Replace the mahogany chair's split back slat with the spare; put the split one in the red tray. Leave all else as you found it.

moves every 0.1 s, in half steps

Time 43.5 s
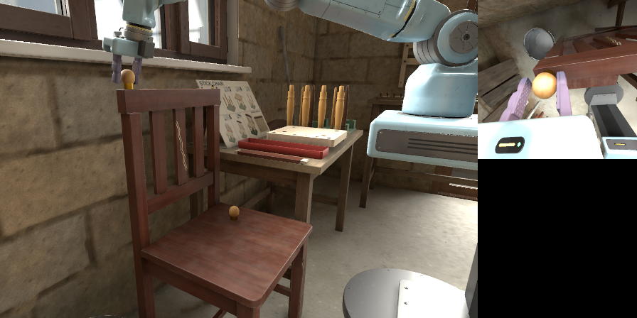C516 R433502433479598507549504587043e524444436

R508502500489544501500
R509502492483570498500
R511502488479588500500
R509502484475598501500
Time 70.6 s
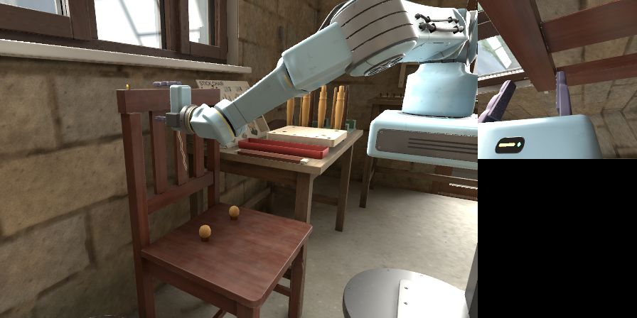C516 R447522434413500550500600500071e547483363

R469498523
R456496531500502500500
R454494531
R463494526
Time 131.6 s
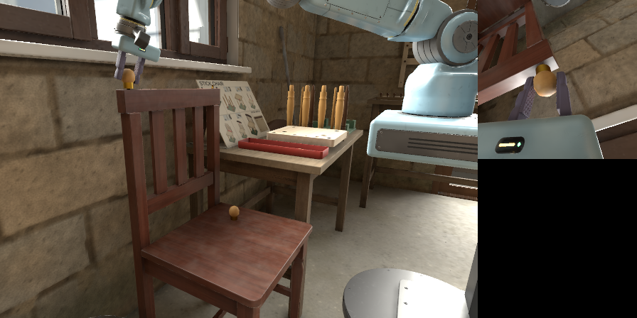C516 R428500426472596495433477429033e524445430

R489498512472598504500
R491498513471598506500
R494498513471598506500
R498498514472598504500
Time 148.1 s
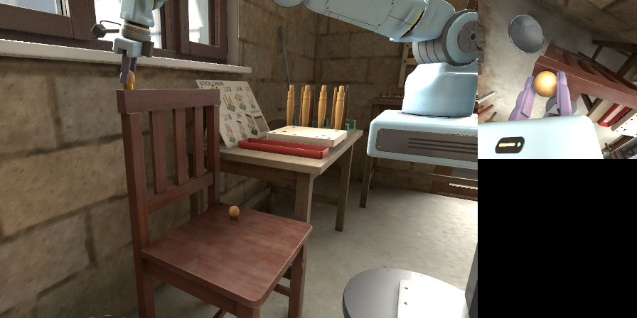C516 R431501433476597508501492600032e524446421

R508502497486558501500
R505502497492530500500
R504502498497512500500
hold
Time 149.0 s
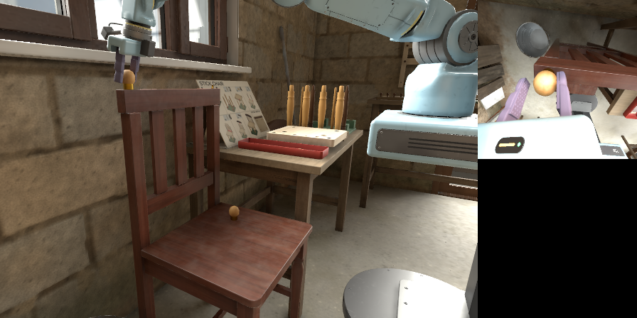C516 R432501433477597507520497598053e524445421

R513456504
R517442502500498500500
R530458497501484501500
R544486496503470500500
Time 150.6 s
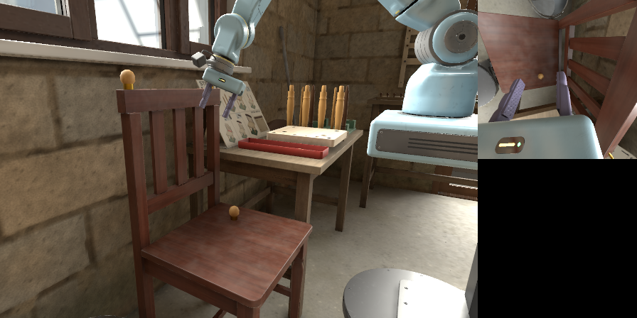C516 R477520438462591487409465521055e546408449

R529602531525438517500
R529602531526440516500
R529602528529444513500
R529602534532448512500e461568511
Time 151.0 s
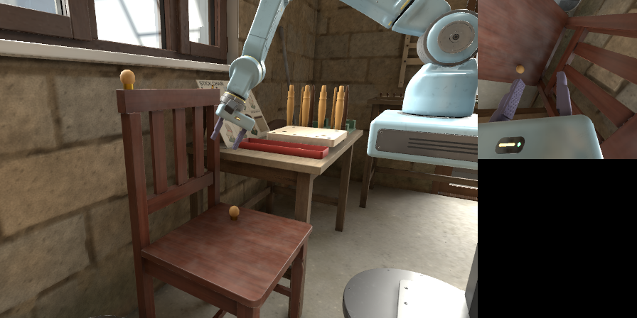C516 R483542444457589486415455472055e539423463

R527600532533450511500e458568490
R529600534535452509500e455572473
R529602534537454509500e452578460
R529602534539456508500e453582447
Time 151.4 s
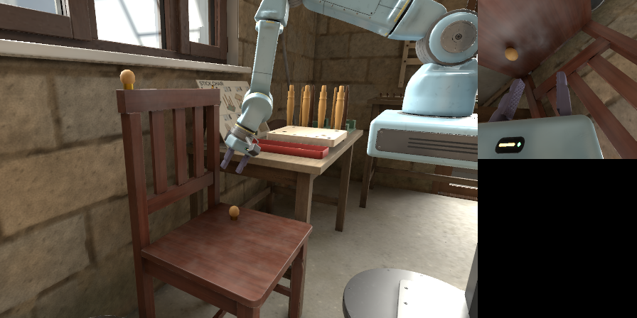C516 R489564452454588492437461433055e530439459

R529602534541458505500e455590436
R526600534543460503500e459598426
R527600535543460503500
R525590533540464501500
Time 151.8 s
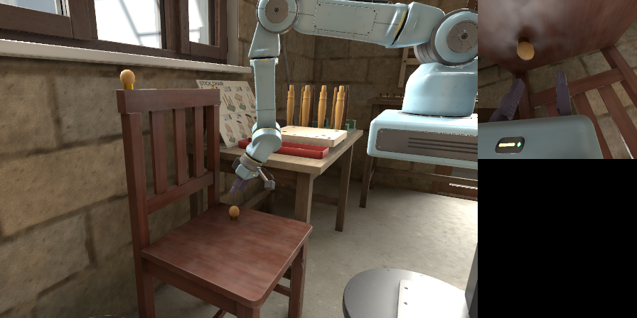C516 R496586459452588503464484408055e521460446

R520572526531472498500
R512548516521482500500
R506522511510492501500
hold
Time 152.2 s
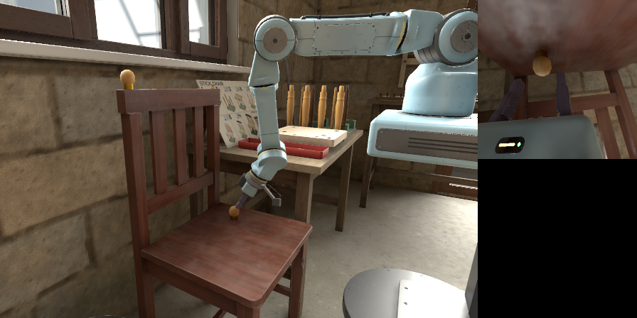C516 R499597463451587510479500402055e520474438

R499498501
hold
hold
hold
hold
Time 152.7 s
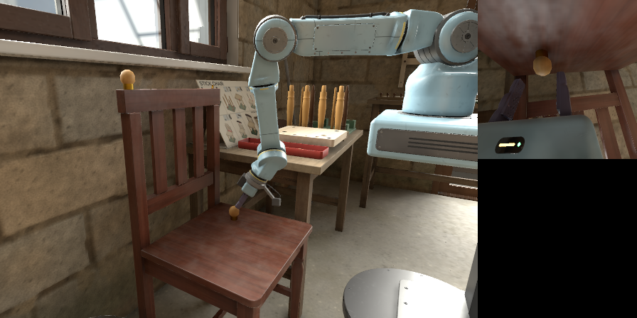C516 R499597463451587510479500402055e520474438

R490514502
R482530505500500500490
R481536510
R481534512
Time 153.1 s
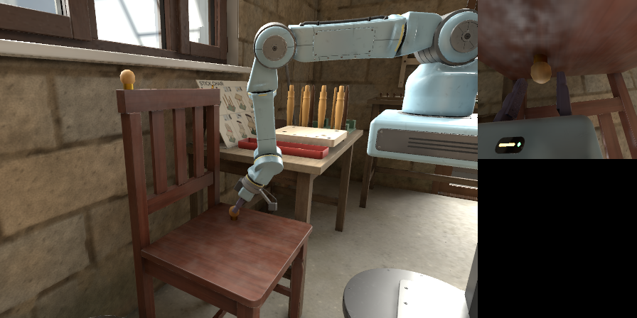C516 R496602464451587510479500402045e520479440

R482530511
R486526509500500500494
R495514509
R499504507500500500461
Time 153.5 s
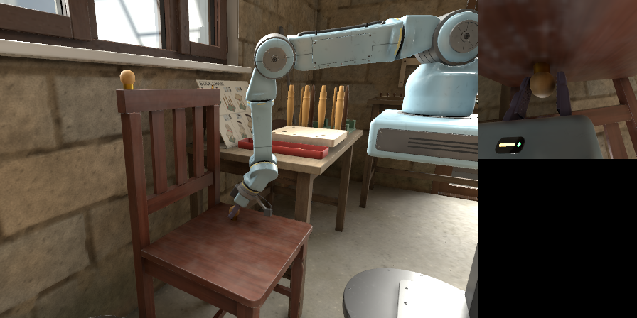C516 R493608466451587510479500402039e520484442

R500500506
hold
hold
hold
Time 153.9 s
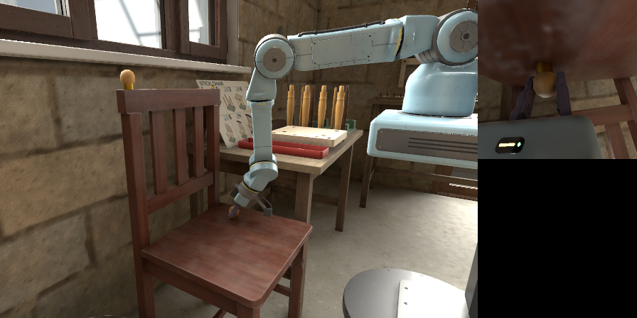C516 R493608467451587510479500402032e520484443

R500474500e496478486
R501444501503500500500e496446486
R502416504504498498500
R502404510505496497500
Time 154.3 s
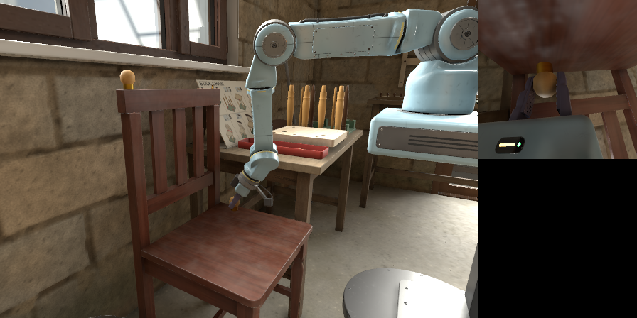C516 R493597467451587511479501402032e520473441

R504400514508496497500e506404484
R504394517510494495500e512402478
R505394518511492494500
R504394520511492497500
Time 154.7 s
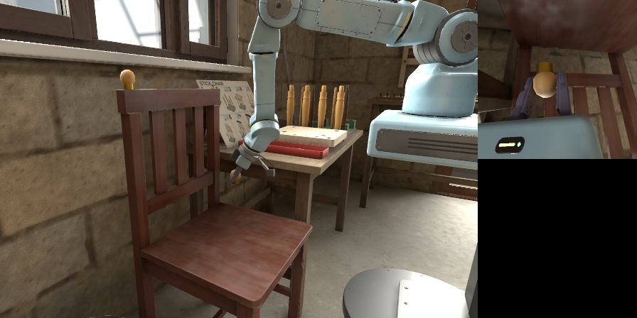C516 R494574471454587515484509402032e522452437

R505396518511494497500
R505396521510494495500
R504396520507492495500
R505396518505494497500
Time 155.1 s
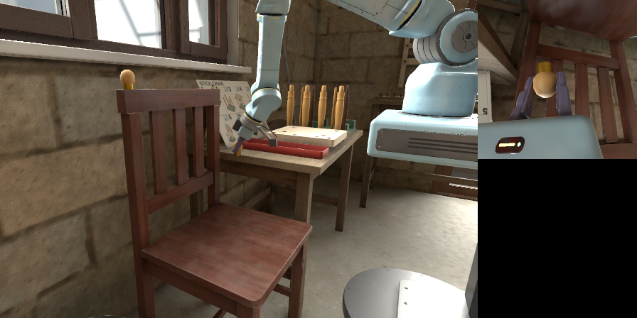C516 R495552475455588519490516402032e529431437

R504394517501494499500
R505394515497494500500e566404535
R504396517493494502500e575408551
R503402511492494503500e585414567
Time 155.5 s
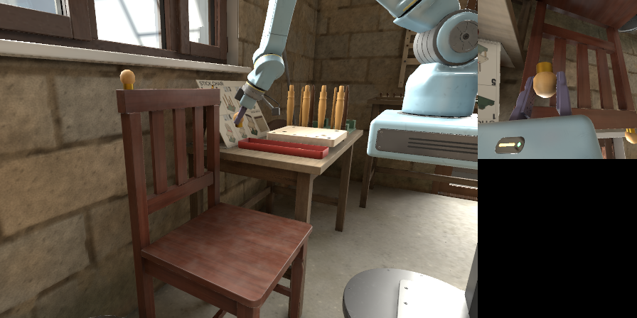C516 R496529478455588516494515401032e543410444

R502418510492494503500e580432569
R500436508493496502500e566454559
R499448507494496500500e560466559
R502450507494496500500e563472570
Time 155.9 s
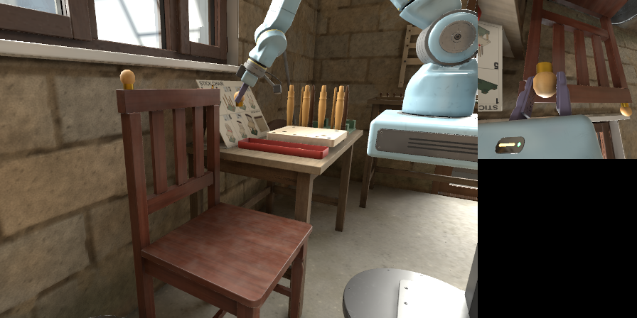C516 R497514480453588510498510401032e559398458

R499460507493496502500e561484582
R495468509496494502500e557498586
R494472510496494502500e554508583
R491470510496494502500e550510577
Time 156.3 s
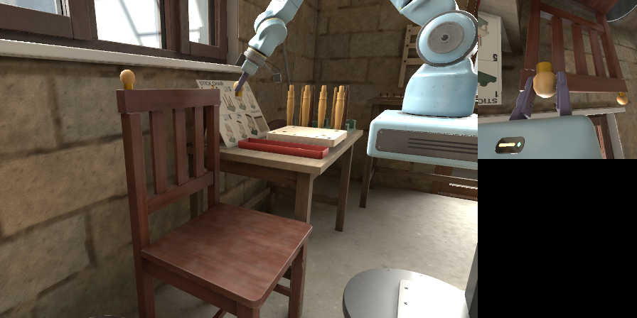C516 R496506482452588505501507400032e571397475

R494470510496492502500
R493472507496492502500
R489472512496490502500e534520555
R474474523496480499500e531542576
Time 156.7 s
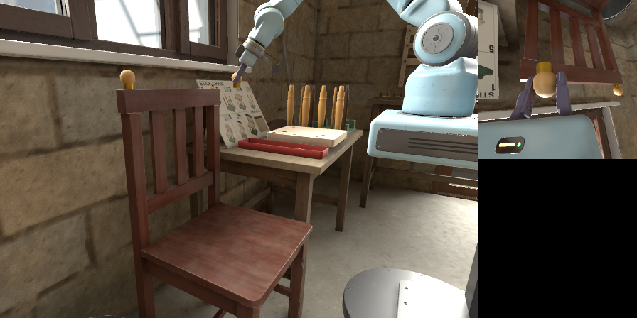C516 R494499484451587500507504400032e580400487

R464472532496472499500
R460474539494468500500
R450486544496462502500
R439502550499456501500
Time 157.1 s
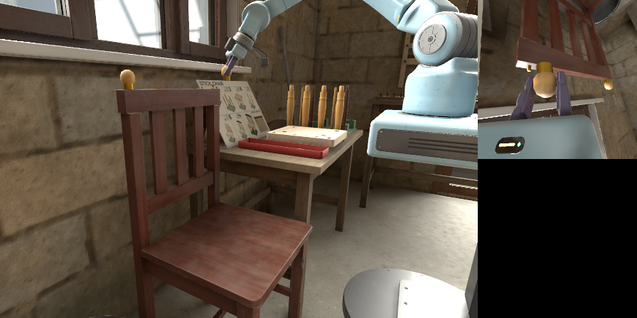C516 R485494492453587485530500405032e583416506

R445510547500460500500
R458510535500468500500
R476506518501480501500
R491504508
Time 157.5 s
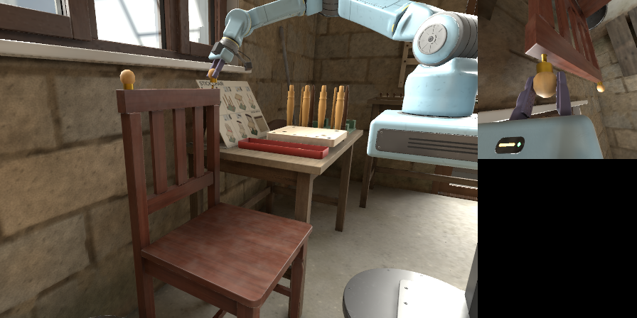C516 R476496500458587474552500415032e577431513

hold
hold
hold
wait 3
R500502497
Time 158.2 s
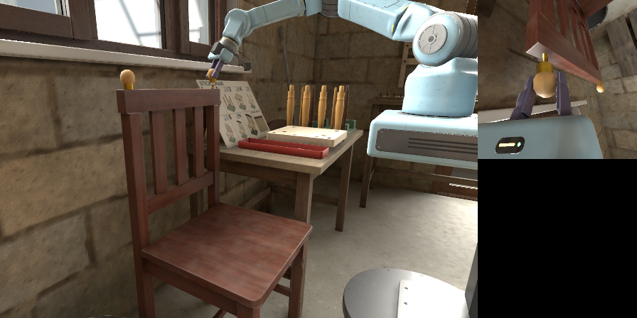C516 R476496500457587474552500415032e577431513

R498504496
R499508499
R500510500
R500510500
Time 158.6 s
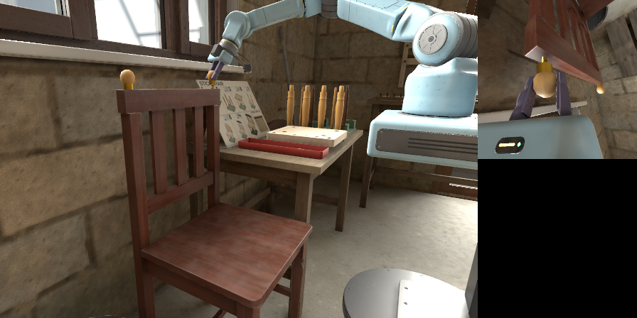C516 R475498500458587474552500415032e576432513

R500508500
R500508500
R500510500
R500510500
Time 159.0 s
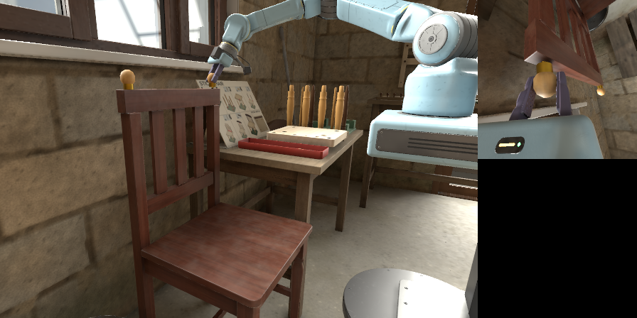C516 R475500500458587474552500415032e576433513

R500510500
R500510500
R500500500
hold
hold
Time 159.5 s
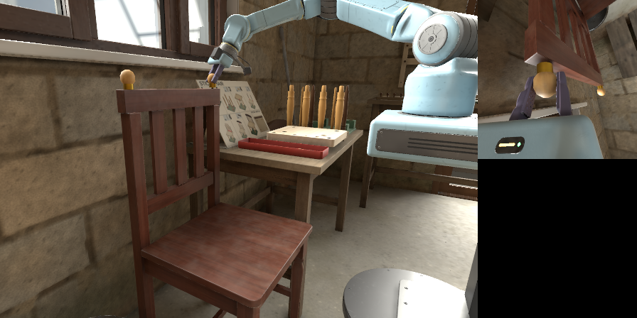C516 R475500500457587474552500415032e576433513

hold
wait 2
R497504500500518500500
R496508502500538500500
R493508502500554500500e483436450
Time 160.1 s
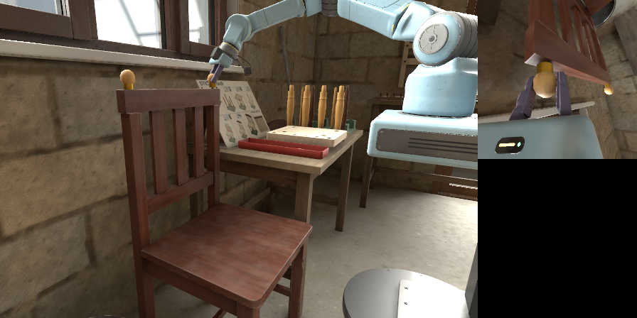C516 R475500500454587480540500409032e575429511

R490508502500562500500e466414418
R492508503501568499500e453416402
R490508505500568497500e447432397
R492506506499568499500e443448390
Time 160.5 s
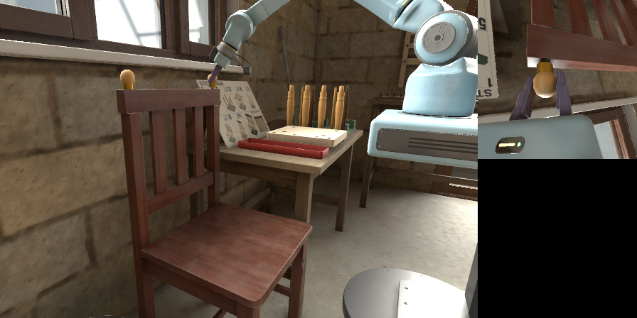C516 R473500500450587503494500400032e567413492

R492506506499570499500e441464389
R493506507499570499500e442478394
R493504507499570501500e443492401
R495504509499578501500
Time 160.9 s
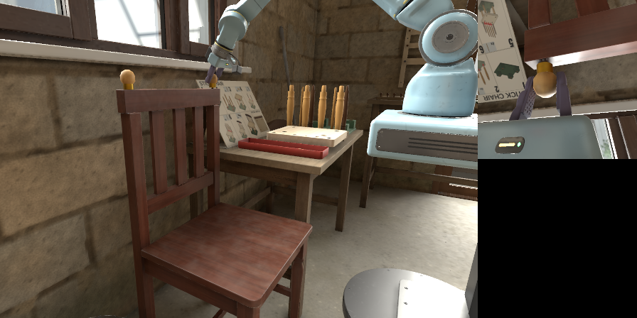C516 R471501502458587528446501416032e555407469

R495504512499588501500
R496502510499580501500
R497502506499562501511
R497502503499538501500
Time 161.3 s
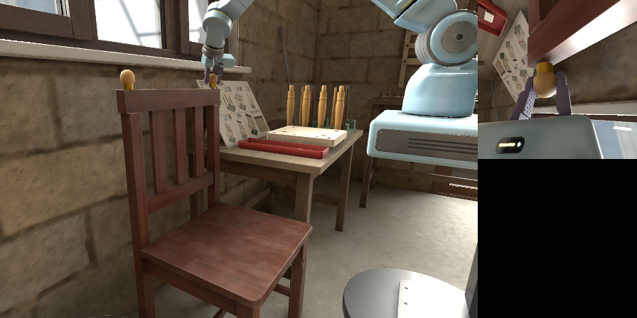C516 R471501504480587546410501457032e544412454

R496502499
R496502499500488494500
R497504492499466486500
R504504490502444477500
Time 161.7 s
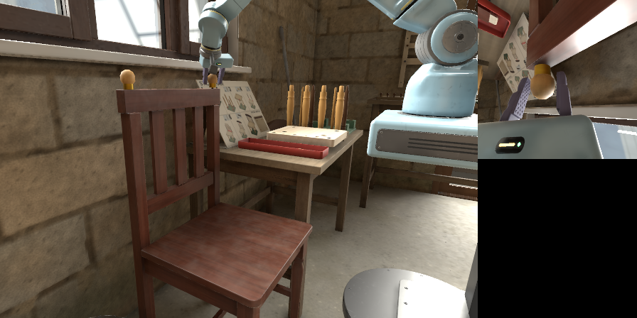C516 R470502503481588544412505452043e544413455

R508504488501426469500
R511504488501414466500
R512504492502414467500
R517504493503414470500
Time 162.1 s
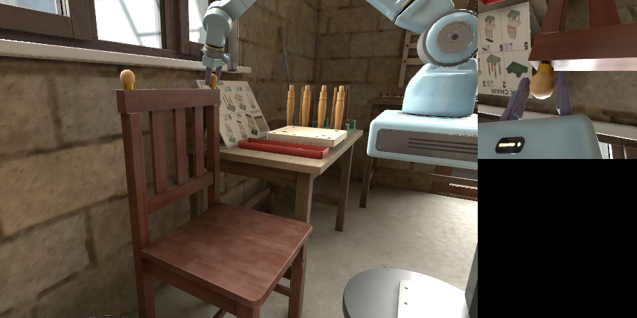C516 R472502501479592533458522412043e549411465

R515504495501418472500
R515502498501418472500e526508558
R514502499503416473500e525514562
R516500503501418474500
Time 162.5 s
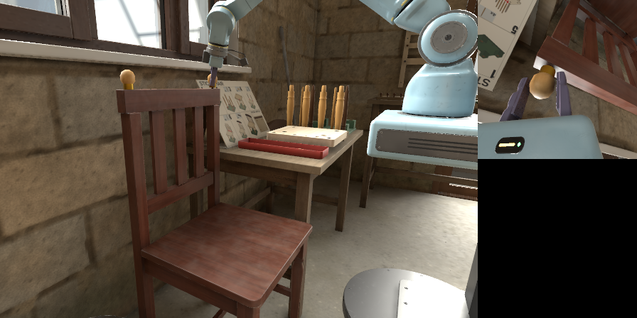C516 R475503500482596522522525406043e554412477

R514500505500418476500
R513500506502416477500
R513498509502416477500
R512498511500416479500
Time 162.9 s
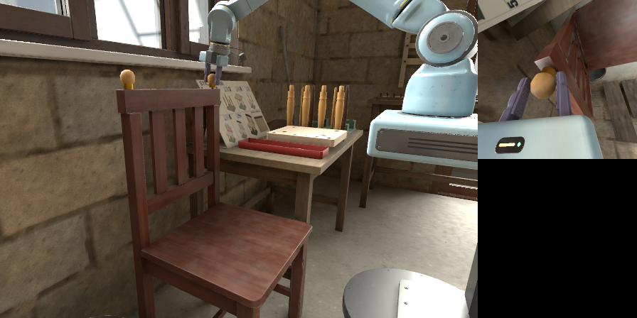C516 R478502501488598513577517438043e557416485

R508500512500418482500
R506498514500416482500
R502498513500416482500
R502498515500416482500e495528520
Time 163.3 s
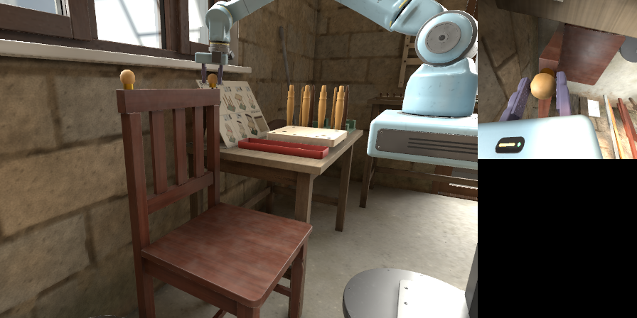C516 R480502504495600508600505494043e557420490

R501498514499414483500e499538531
R496498513498412485500e499550540
R494500513498416485500e496552534
R494500510498430487500e491536516
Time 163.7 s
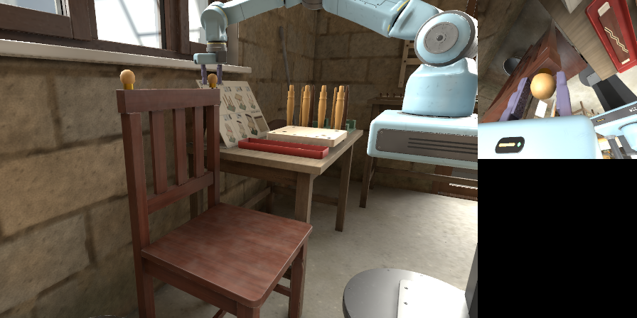C516 R479501507503600506583494555043e557430497

R492500506500446492485e489520501
R493500499498470496500
R496502496499496499500
R501500496500526500500
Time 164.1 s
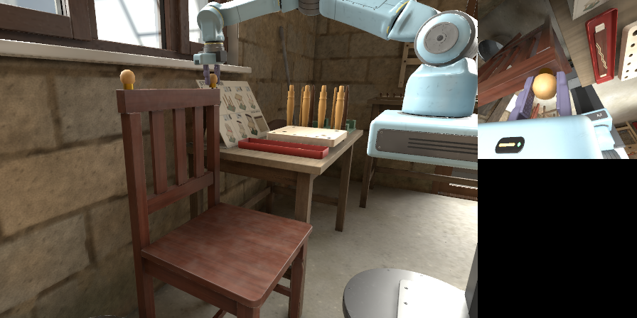C516 R478501508505600506567492574033e555433497

R505500494500552500500
R506500490500578500492e490474472
R505500486501596501500e483462456
R502500486501604501500e488474465
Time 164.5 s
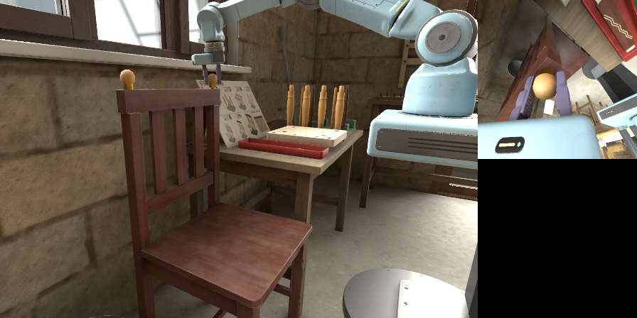C516 R479501506507600502596492529032e553428492

R501500484500604500500e488482471
R496500486500606500500e489486474
R492500485500606500500
R489500488501606501500
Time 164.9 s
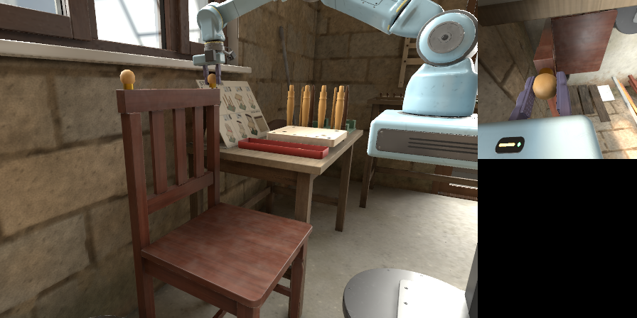C516 R479501502508600496588491452032e551425487

R488498489501604501500
R485498492500602503500
R484498494500604503500
R481498497500606500500
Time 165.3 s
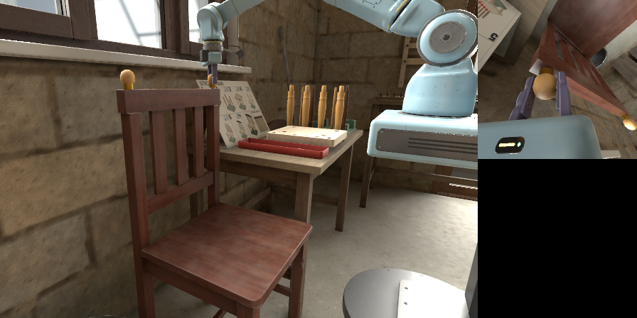C516 R476502500502600492528492404032e550424483

R483498501500604500500
R483498504500604500500
R483498507501604501500
R484498509500604503500
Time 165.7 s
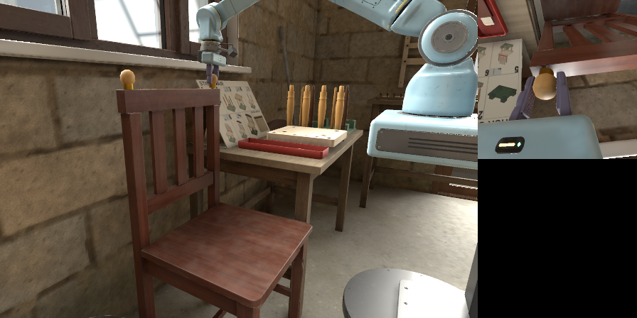C516 R473502500497600493453492412032e547423479

R487498512500604503500
R490498515499606501500
R491498516499606501500e492498482
R495498517500608503500e492498482
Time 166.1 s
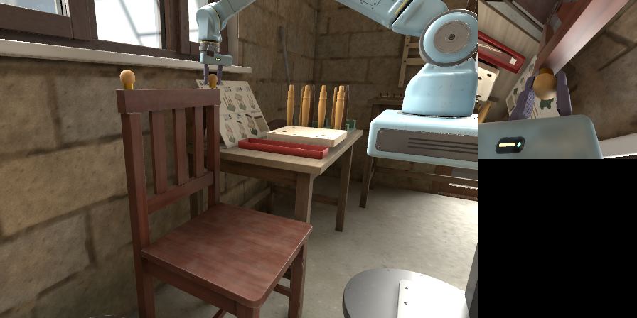C516 R471502503493600498404493472032e545422474

R498498517500608503500
R501498517500608503500
R504498517500610503500
R508498515500610503500
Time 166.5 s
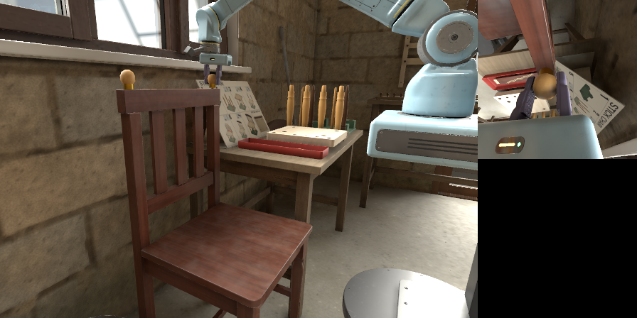C516 R471502506494600503414493550032e542422468

R511498512502610504500
R513498509503614503500
R516498506503614503500
R516496503503612503500
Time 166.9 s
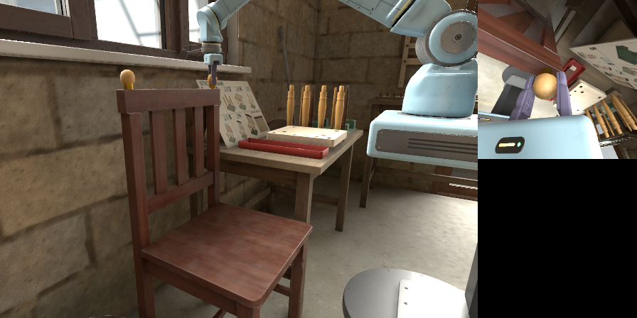C516 R474502509499600507480493598032e538424462

R514496499503604503500
R511496497503582500500
R508496497503556500500
R503496497503526500500
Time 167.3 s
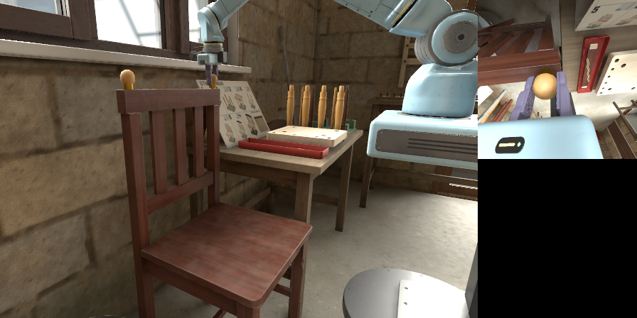C516 R477502508503600506541493591032e536425457

hold
hold
R500496500503500500510
R500496503503496500500
